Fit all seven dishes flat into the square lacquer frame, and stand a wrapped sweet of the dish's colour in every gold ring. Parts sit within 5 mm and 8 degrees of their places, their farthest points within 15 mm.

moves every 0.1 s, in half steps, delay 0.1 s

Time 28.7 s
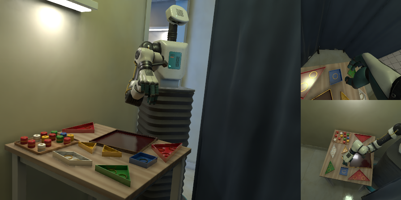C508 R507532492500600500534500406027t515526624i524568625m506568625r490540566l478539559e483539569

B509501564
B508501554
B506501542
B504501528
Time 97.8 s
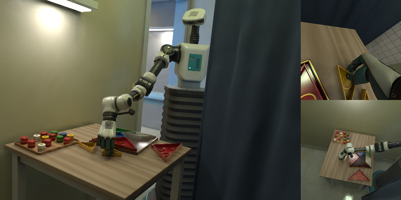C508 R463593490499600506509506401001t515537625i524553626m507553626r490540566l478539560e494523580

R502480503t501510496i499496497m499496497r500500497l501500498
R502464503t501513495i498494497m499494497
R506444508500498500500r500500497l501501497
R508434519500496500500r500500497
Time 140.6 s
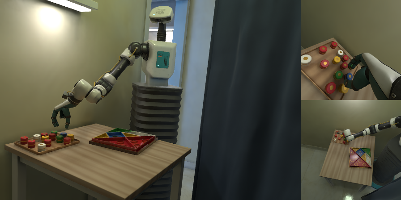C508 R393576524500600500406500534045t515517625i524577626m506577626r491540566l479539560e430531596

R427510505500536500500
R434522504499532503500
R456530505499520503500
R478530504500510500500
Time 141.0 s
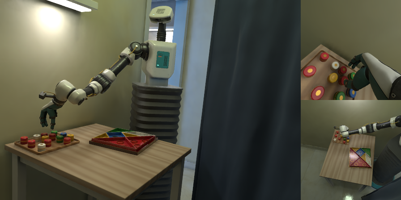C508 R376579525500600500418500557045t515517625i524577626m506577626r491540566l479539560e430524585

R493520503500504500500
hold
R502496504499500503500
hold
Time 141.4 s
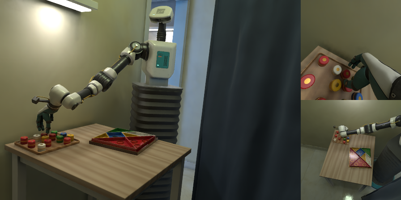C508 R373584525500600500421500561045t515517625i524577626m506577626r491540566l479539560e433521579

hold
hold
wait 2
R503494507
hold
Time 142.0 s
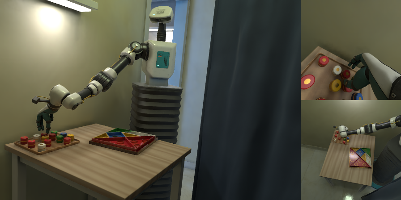C508 R373584525500600500421500561045t515517625i524577626m506577626r491540566l479539560e433522580

hold
hold
R503512503t500505500i500495500m500496500
R503526503t500506500i500494500m500495500
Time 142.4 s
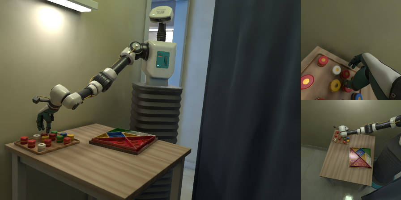C508 R373584525500600500421500561045t515517625i524577626m506577626r491540566l479539560e432522581

R503524503t500506500i500493500m500495500
R503514503t500505500i500493500m500494500
R503504503500500500500t500505500i500493500m500495500
Rt500505500i500493500m500494500
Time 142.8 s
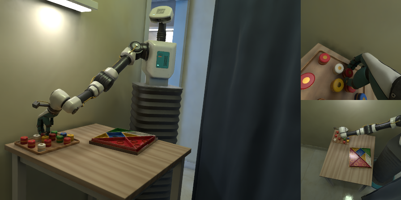C508 R373590525500600500421500561030t515524625i524568626m506569626r491540566l479539560e435521577

Rt500500499i500498500m500494500
Ri500499499m500494500
R503494505t500506499i500495499m500499499
R502490504t501513498i499493498m500499498r499501498l500501498
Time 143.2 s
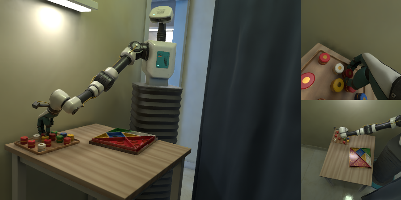C508 R373590525500600500421500561027t515523624i524565626m506564626r491540566l479539560e436520577

R502476504r500500497l501500497
R504462505m500497499r500500497l501500497
R516448506500496500500i499493498m500496499r500500497l501501497
R532438503499492498500r500500497l501500498
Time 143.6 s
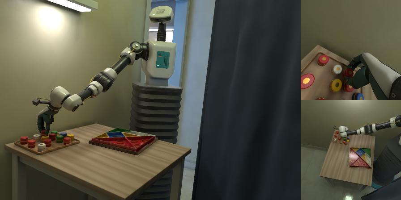C508 R374585525500600500421500561025t515525624i524565626m506566625r490540563l479539557e434522579

R559444504499484498500i499492498r500500497l500500498
R586458505500476500500t502513497i499491498m500495498r500500497l500500498
R605478504500472500500l500500498
R611490502500470500500r500501498l500501498
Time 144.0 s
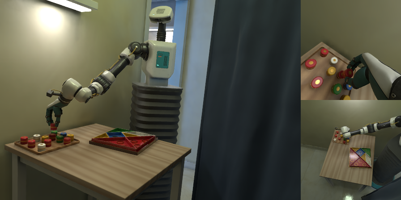C508 R387575526500600500413500550025t515525624i525564626m506565625r491540559l479540554e429527591

R614498503502470499500r500501498
R609498503502470499500l500501499
R611498502499468498500
R611498502499468498500r499501499l500501499
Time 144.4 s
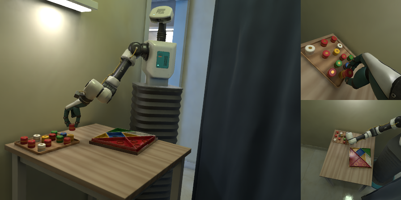C508 R410575526500600500405500530025t515525624i525564626m506565625r491541557l479541552e437536598

R611498502500470500500
R611496502500470500500
R611500502500470500500r500502499
R609506503500470500500
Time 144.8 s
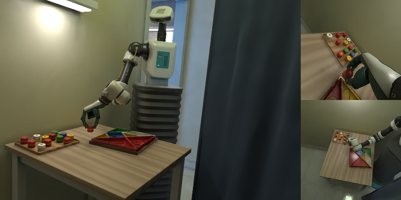C508 R433574526500600500400500508025t515525624i525564626m506565625r490541557l478542551e453544602

R597522501500472500500
R580538503499476498500
R550544503499486498500
R521540502
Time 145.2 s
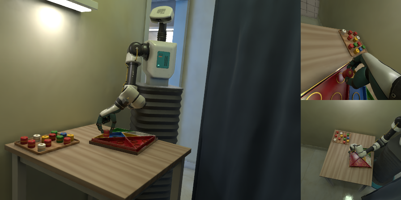C508 R452581526500600500401500489025t515525624i525564626m506565625r490543556l478542551e471549607

R503526501500500500500
R501512502
hold
hold
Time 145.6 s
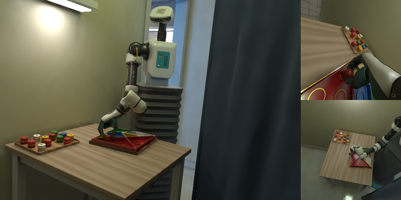C508 R453586526500600500401500488025t515525624i525564626m506565625r490543556l478542551e473549609

Rt503513497i498491497
hold
hold
hold
hold
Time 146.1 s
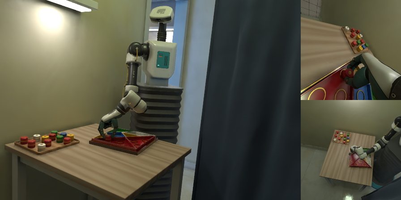C508 R453586526500600500401500488025t516525625i524564626m506565625r490543556l478542551e473549609

R500498500
R499498498
hold
hold
hold
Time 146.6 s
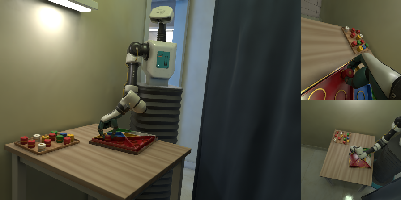C508 R453586526500600500401500488025t516525625i524564626m506565625r490543556l478542551e473549609

R503502501
R502506499500498500500m500497499
R500508500
R501508502
R501506502
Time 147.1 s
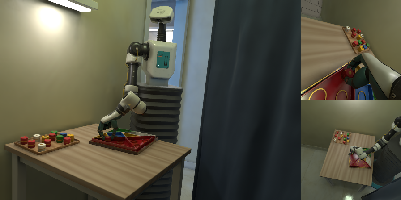C508 R453587526500600500401500487025t516525625i524564626m506565625r490543556l478542551e473549609

R503502501
R503498501
hold
R503498501
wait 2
R503496501t501507499i499495499m500498500
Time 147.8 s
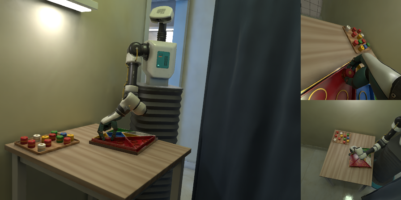C508 R453588526500600500401500487025t516525625i524564626m506565625r490543556l478542551e473549609

Rt500499500i500499500m500499500
Rt500498500i500502500m500502500
R501494502t500496500i500504500m500504500
R501482502t500491499i500513499m500511499r500499502l500499501
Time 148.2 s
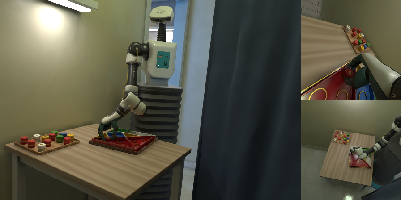C508 R453588526500600500401500487028t515523625i524566626m506566625r490543556l478542551e473549609

R497468499m500510500r500497503l501497503
R474460488499496503500t500496500i499508500r500498506l501498505
R446460474499490503500i499502500r500499504
R422468463500486500500l500500502
